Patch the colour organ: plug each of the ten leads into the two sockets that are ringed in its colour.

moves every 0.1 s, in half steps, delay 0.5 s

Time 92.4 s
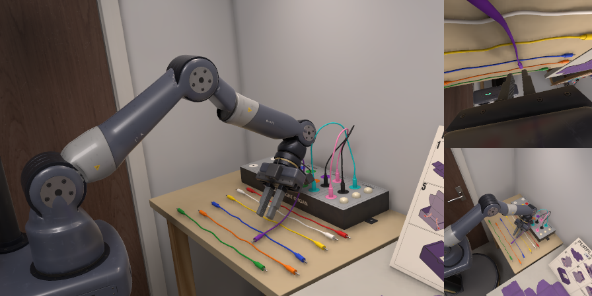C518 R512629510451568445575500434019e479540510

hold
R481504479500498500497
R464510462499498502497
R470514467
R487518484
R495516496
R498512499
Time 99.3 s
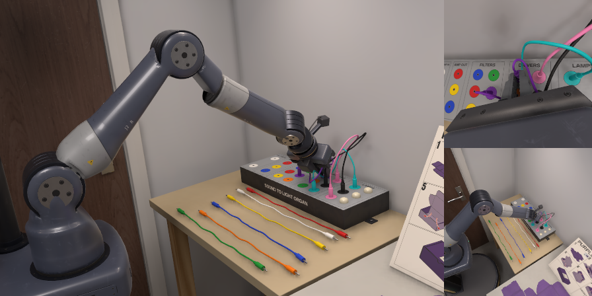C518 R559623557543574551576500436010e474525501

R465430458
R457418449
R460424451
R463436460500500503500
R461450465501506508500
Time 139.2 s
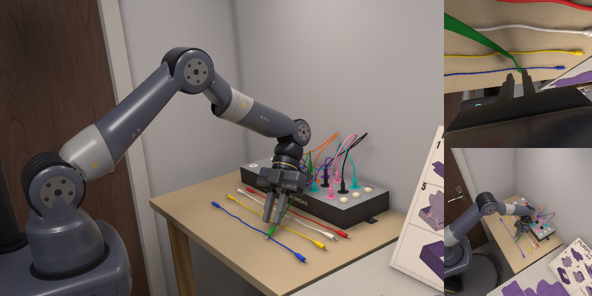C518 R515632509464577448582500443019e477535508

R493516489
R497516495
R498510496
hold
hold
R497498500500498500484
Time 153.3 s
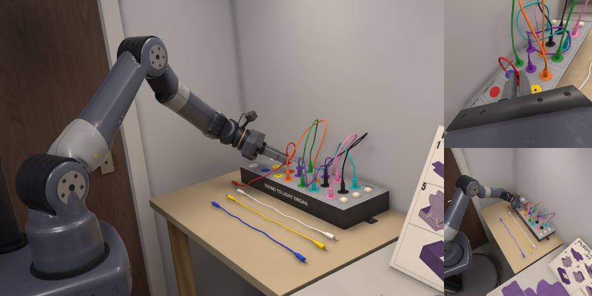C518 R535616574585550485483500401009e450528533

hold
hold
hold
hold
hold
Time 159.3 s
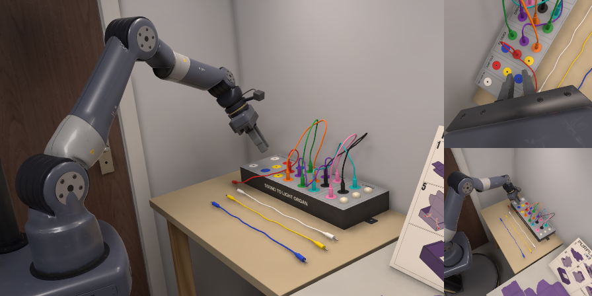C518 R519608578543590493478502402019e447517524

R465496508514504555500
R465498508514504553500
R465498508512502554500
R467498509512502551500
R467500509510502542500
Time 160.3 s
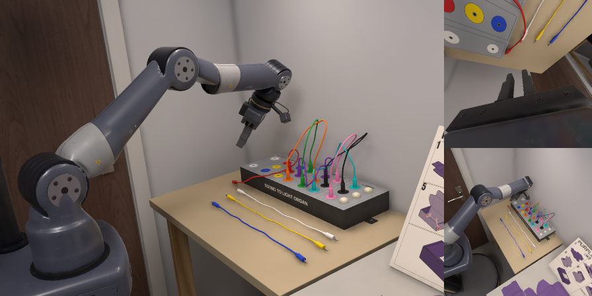C518 R501604585447583517471501404019e468535522

R500498497
hold
hold
R500512500500500500497
R500524503500502500500
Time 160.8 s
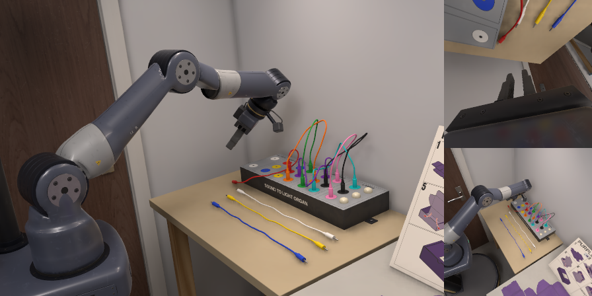C518 R494605587439577519470500405019e469537523

R500526503498510499500
R500522503497520497500
R500518503498532496500
R500518503497544495500
R502516501495548493500
R503518503495552493500
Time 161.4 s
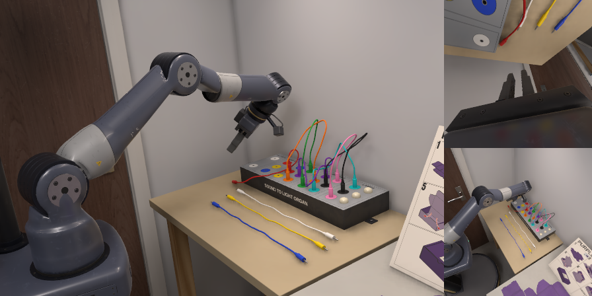C518 R495609588439577520469500405016e469539524

R505518504495552493500
R503518503495550493500
R500520503495550493500
R502518501495546493500
R502518501495534496500
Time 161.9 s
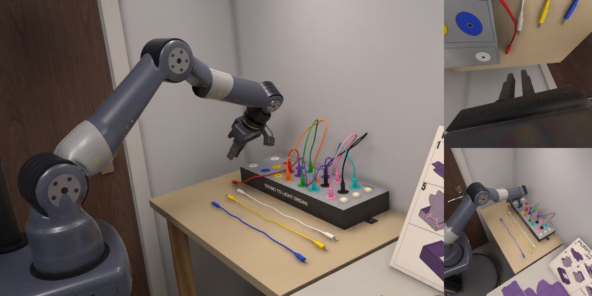C518 R495615589453580537437498423016e466530520

R502520501497522497500
R500524500498512499500
R498524499
R500514497
hold
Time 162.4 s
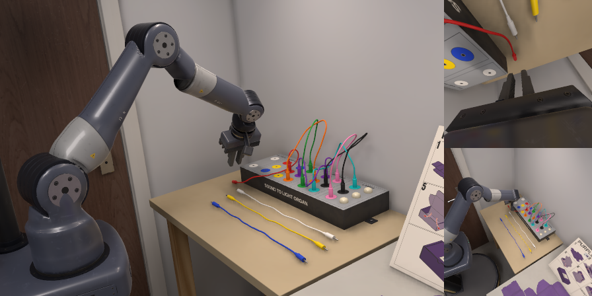C518 R496621590477584549409500458016e459521517

R500498497
hold
hold
hold
R495512506
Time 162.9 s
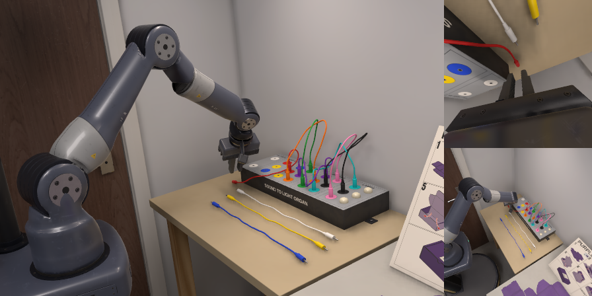C518 R496626591481585549406499466016e459522518

R491528511501498498500
R491534508
R495532503
R497528503
R496522505
R496514502
R498508499
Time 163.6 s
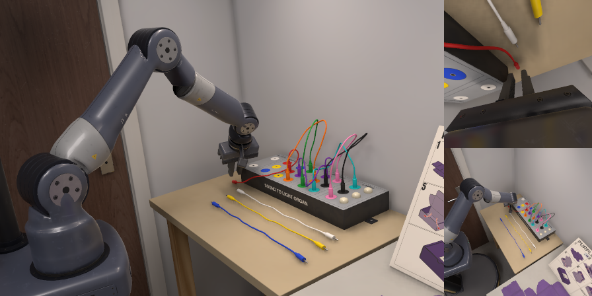C518 R495630592481585549407500465016e460524520

R500504497
hold
hold
R500496497500500500483
hold
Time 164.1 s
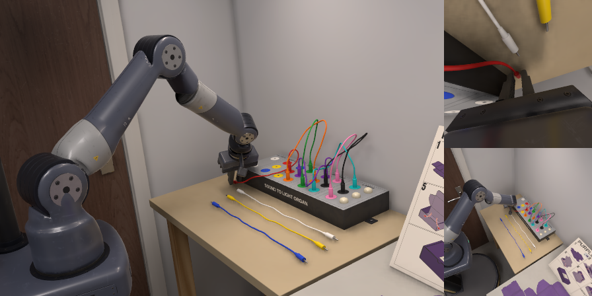C518 R494637594481585549407500464016e462528523

R498498499
hold
hold
hold
R498476496
R498454496500496497500
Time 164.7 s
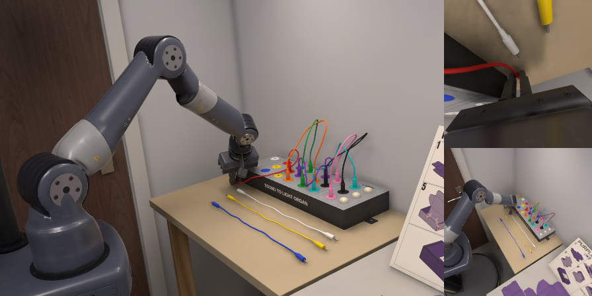C518 R495637594481585549407500465009e462529523

R502444494493490489500
R502444494488482480500
R504444495484472472500
R505446494481466466500
R509446492478464464500
R513446490476464463500
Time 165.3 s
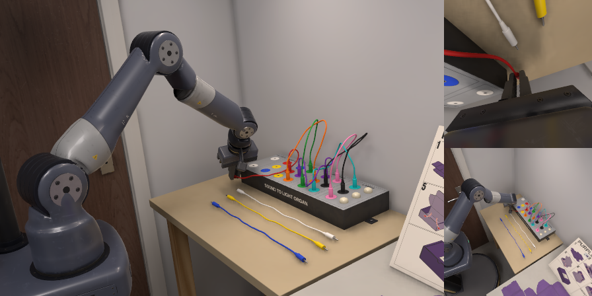C518 R494631593482586548407502463009e460526522

R519448492478466461500
R522452492479466462500
R530456491478464464500
R539464493476464463500
R547472497478464461500
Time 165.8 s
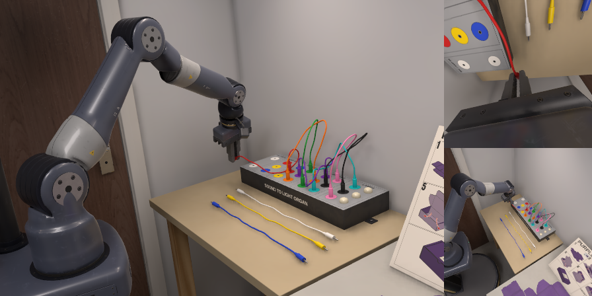C518 R497617592498596529425518436009e451517521

R552484496479466462500
R557494497479464462500
R554500500478464461500
R554508500478466461500
R554512500481466464500
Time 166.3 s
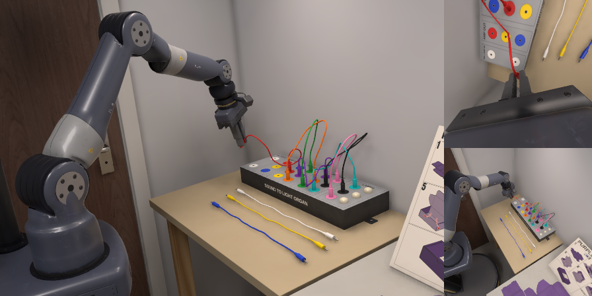C518 R505605591525596513459523412009e445514521

R551516501481470469500
R550518502486476476500
R551526503493486484500
R550530502496494492500
R538534500
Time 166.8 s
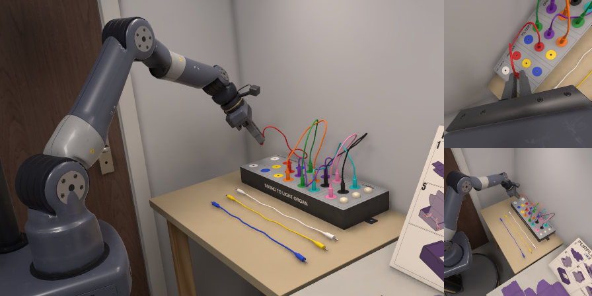C518 R521606591555583507498510401009e445517525

R526530500
R511516499
hold
hold
hold
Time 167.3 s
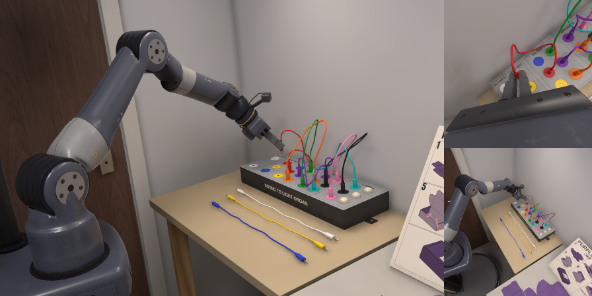C518 R535613593566574509514500401009e451525529

hold
R500504497500500497500
R501510496501500496500
R500512497
R500510497
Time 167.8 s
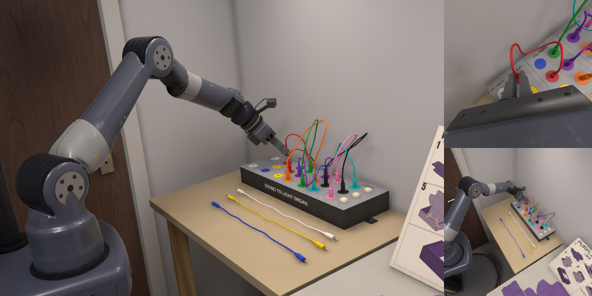C518 R537616593566574509514500401009e454529531

R500514497
R500518497
R498528496
R500536497499500502500
R500528497
R500532497
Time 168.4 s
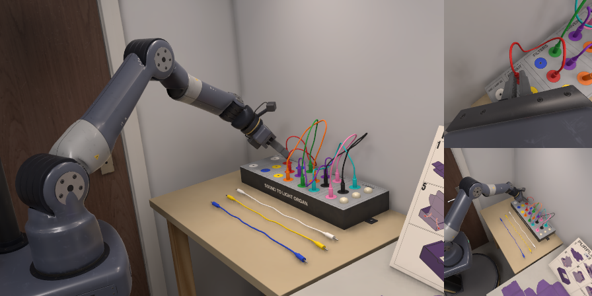C518 R537619593568573509514500401009e454530531

hold
hold
R500514497
R500508497
R500502497
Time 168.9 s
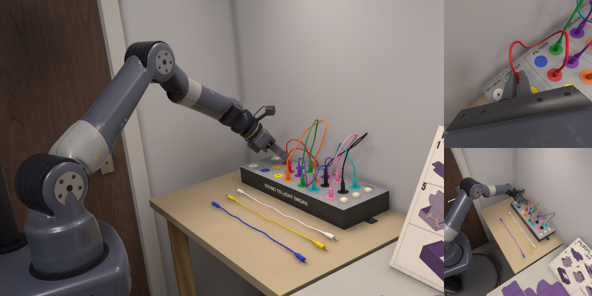C518 R537621593569572509514500401009e454532532

R500496497
hold
hold
hold
R500496497500500500510
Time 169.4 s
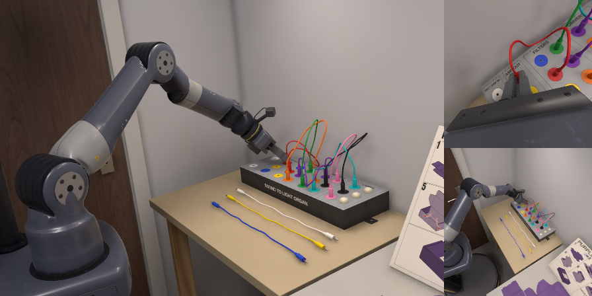C518 R537622593569572509514499401009e455532533

hold
hold
hold
R491486495
R475464493
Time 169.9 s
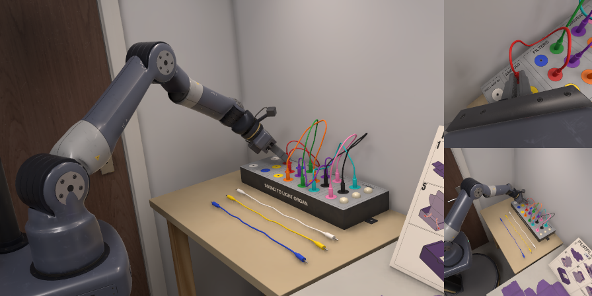C518 R537622593568573509514499401010e455532532

R462450487502502504500
R457452480504504508500
R455462473509510518500
R450472467515518533500
R448480463520522542500
R449486461522524546500
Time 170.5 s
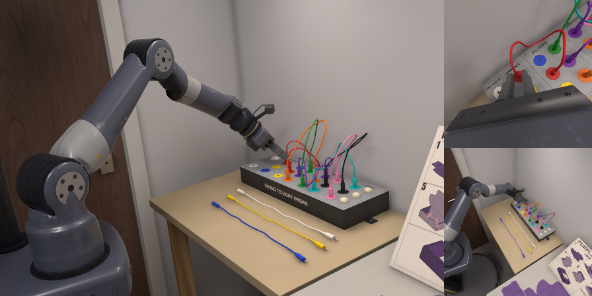C518 R535619592568573509514499401019e453529531

R449494458522526546500
R450500457520526548500
R452504455522526549500
R453508454522526549500
R453510454522526549500
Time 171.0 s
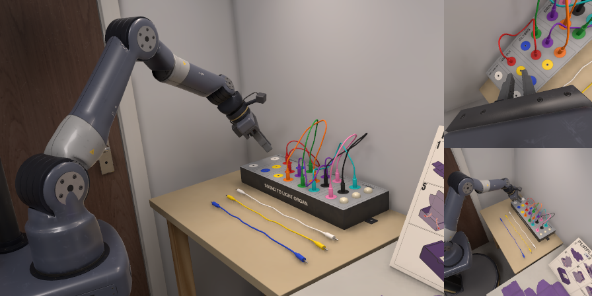C518 R522610585551585510500512401019e447516522

R453512454523526547500
R454514455523526547500
R457516454523526547500
R459520456522526546500
R459524456522526549500
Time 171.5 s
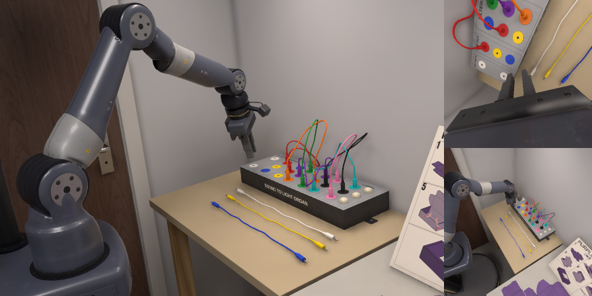C518 R508610574513597521468525408019e449509511

R459528459522524549500
R461532460523524547500
R464538462520524542500
R470544465516518534500
R476548473509512523500
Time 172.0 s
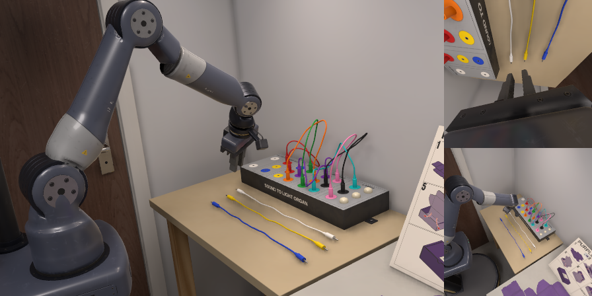C518 R496615562479588543436521426019e455508502

R484546485504506511500
R491534492
R495516496
hold
hold
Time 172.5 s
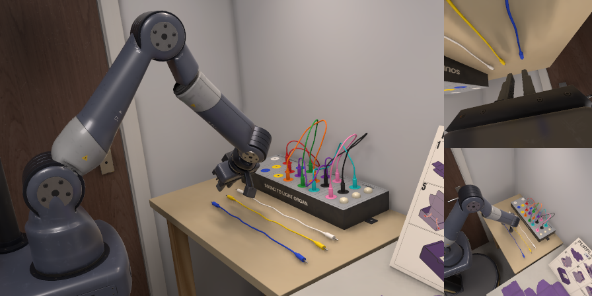C518 R486624552459565564417503444019e468516496

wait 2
R491502511500498500497
R483506524500498500497
R482508529
R483508524
R487512515500498500500
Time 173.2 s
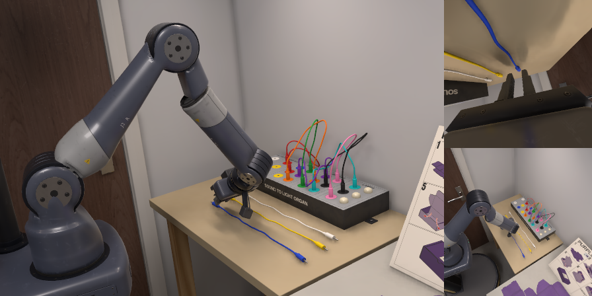C518 R484632550458562567415500447019e472521496

R492518509
R496518505
R498512499
R500504497
hold
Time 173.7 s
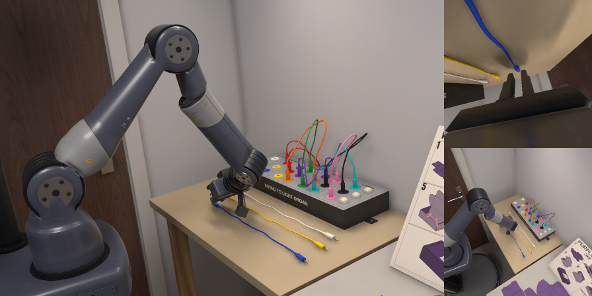C518 R481633555457562566416500446016e471522501

R500502497500500500484
hold
hold
hold
hold
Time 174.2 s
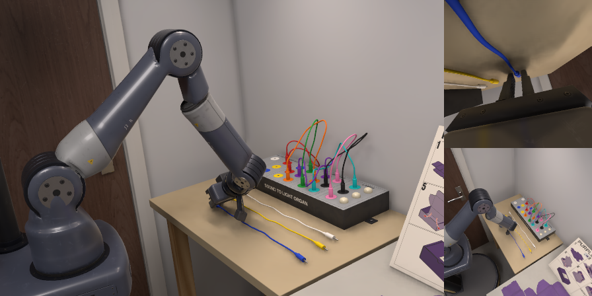C518 R480637557457561566416500445016e473525503

hold
R501484498498500499500
R506466502498498496500
R509456508495494488500
R514458511492488478500
R517462514488480467500
R520466514485474462500
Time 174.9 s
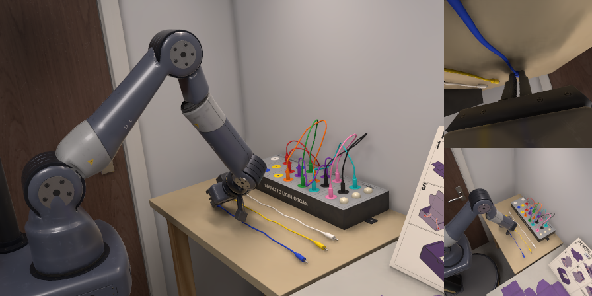C518 R480637557457561566416500445009e473525502

R521468515483472458500
R523470516483474455500
R524472517483474455500
R527472517483472455500
R527474517483474458500
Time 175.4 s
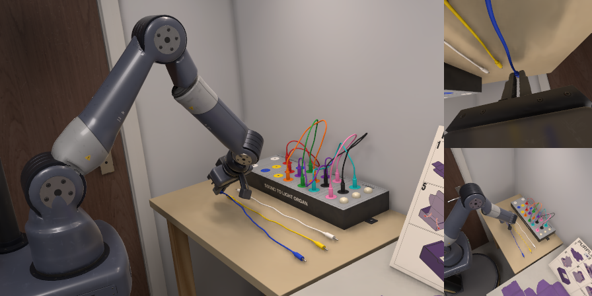C518 R484627560462572558423510437009e464516502

R529474518483474458500
R529476518483472455500
R530476520483472455500
R532478518483474455500
R532480518484474456500
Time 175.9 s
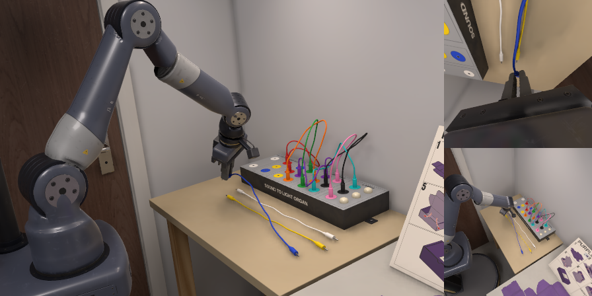C518 R490620564484591537449525417009e452508505

R532480518483474458500
R534480518481474456500
R536484519483474455500
R535486521484474456500
R535490521488478464500
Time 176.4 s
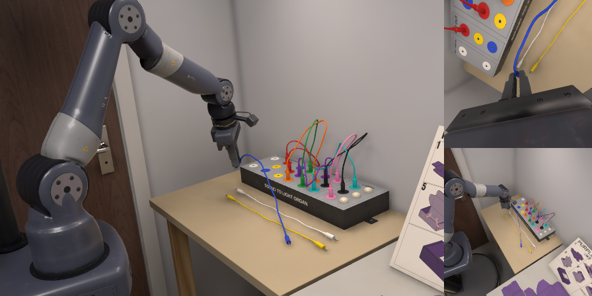C518 R499614570516596521484524404009e444505509

R536494519490484474500
R537510518493490484500
R534524515
R524534509
R513534503
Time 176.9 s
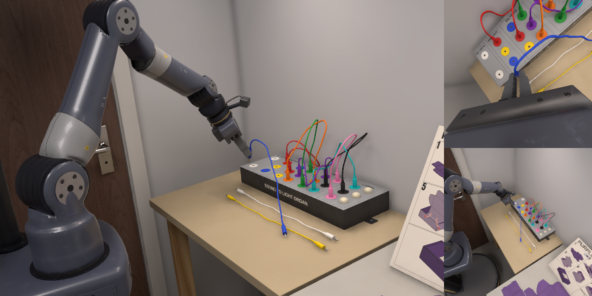C518 R509609576550585515515508402009e440506515

R504520498
R500506497
hold
hold
hold
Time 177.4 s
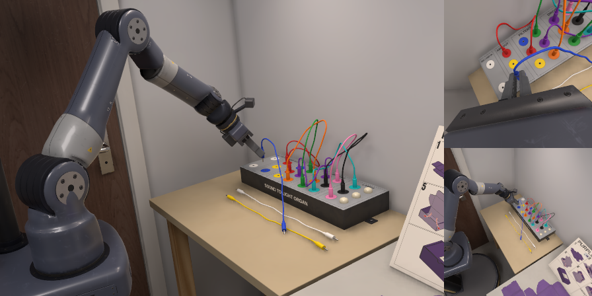C518 R518614581560579515524500403009e444513521

R500504497498498499500
R501512496497498497500
R500514497497500497500
R500512497
R500514497
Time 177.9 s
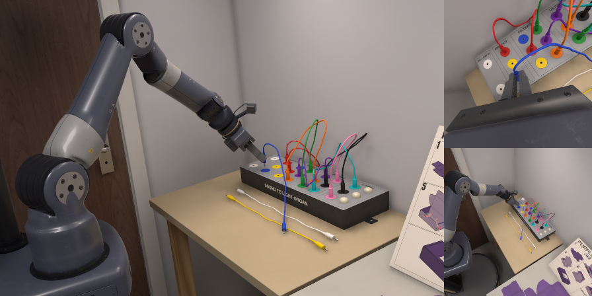C518 R518617581560579515524500403009e445514522

R500518497
R500524497
R500528497
R500530497
R500530497
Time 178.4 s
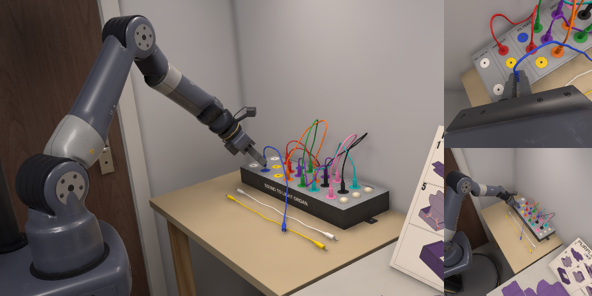C518 R518620581561578514524498403009e446516524

hold
hold
R500518497
R500510497
R500504497
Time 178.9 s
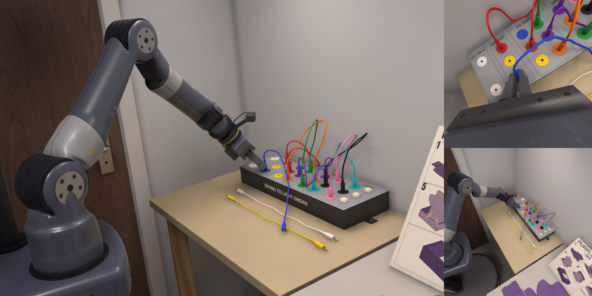C518 R518623581562577514524498403009e447518525

R500498497
hold
hold
hold
R500498497500500500510
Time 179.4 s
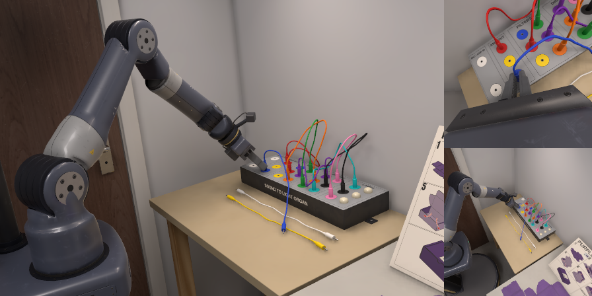C518 R518623581562577514524498403009e447518525

hold
hold
hold
R488486495
R472468490
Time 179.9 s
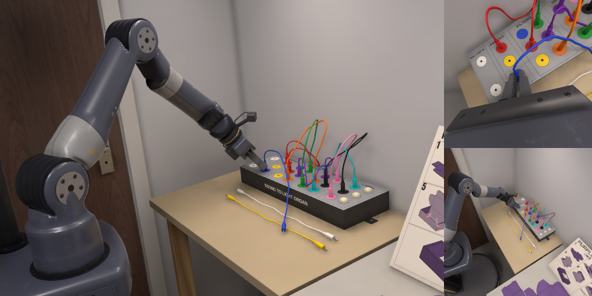C518 R518623581561578514524498403009e447518525

R456454482499498502500
R448452472495494506500
R446458461487488513500
R452464448478478521500
R464476437472472528500
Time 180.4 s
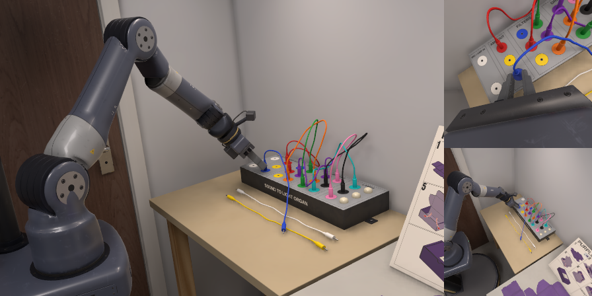C518 R517621581561578514524498403019e446517524

R476488426466468532500
R492500421466466532500
R508510421466466532500
R518518421466468532500
R524522424466468532500
